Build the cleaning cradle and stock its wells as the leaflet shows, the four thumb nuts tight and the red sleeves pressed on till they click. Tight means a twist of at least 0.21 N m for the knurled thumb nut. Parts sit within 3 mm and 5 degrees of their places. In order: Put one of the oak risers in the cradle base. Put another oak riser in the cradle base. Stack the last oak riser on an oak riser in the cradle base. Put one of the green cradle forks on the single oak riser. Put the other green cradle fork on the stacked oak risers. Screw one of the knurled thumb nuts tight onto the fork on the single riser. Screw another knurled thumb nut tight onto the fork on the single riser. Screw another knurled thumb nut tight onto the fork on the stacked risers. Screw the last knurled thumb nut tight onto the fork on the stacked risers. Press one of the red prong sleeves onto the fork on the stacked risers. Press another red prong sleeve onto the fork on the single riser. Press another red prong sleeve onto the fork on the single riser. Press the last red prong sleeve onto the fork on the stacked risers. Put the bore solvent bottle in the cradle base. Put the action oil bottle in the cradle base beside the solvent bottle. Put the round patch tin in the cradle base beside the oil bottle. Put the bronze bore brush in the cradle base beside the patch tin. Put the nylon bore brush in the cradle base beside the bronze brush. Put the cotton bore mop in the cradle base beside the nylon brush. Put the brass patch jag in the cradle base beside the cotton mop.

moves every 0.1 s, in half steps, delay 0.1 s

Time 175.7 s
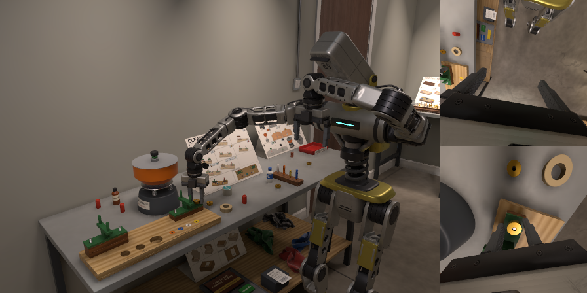C518 R468678597500600500600500491039e517594641 L579598553500600500567500426110e619553494

R500500500500436500500
R500502500500470500500
hold
hold
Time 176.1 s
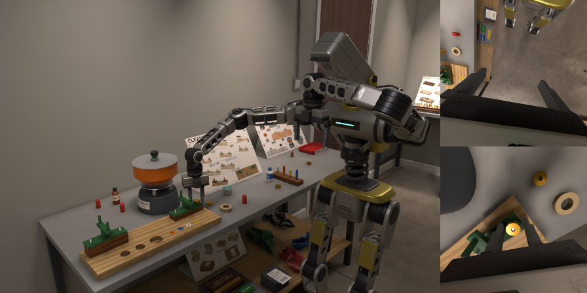C518 R468678597500600500596500529039e517595641 L579598553500600500567500426110e619553494

R500498500500500500481
hold
hold
hold
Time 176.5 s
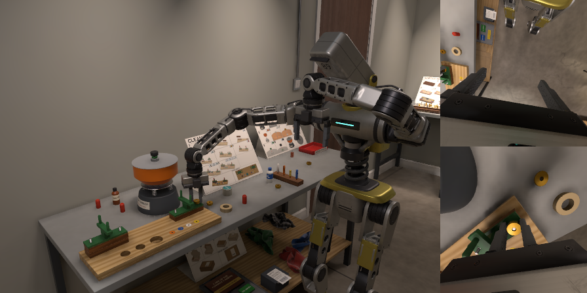C518 R468677597500600500595500530027e517595641 L578598553500600500567500426110e619553494

R502500500500504500500
R500500500500524500500
R500500500500548500504e500492498
R500500500500574500500
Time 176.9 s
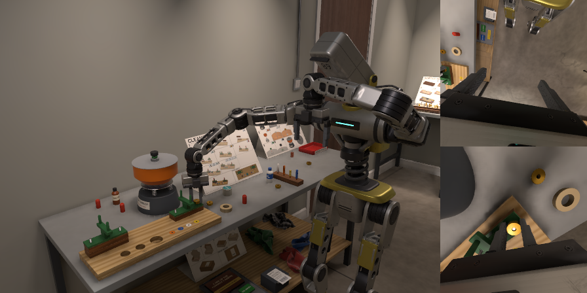C518 R468677597500600500599500512027e517594641 L579598553500600500567500426110e619552494

R500500500500596500500
R498500500502606500500
R498500500502608500500
R496500501500608500500e500492498
